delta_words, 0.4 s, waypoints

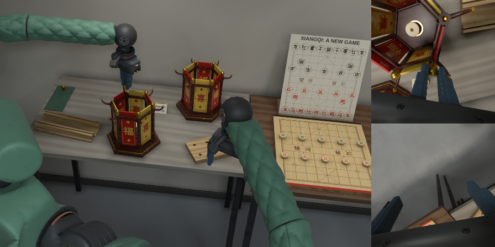R 169 958 983, 0 100 -1, -86 0 51, 110. L -186 1024 1509, -1 100 0, -79 0 62, 16. Base. Camera 1256, 3 63 78, 100 -4 0

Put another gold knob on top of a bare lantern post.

R left 1 up 1 L left 1 down 5 tipaway 0 close 16 B500500500
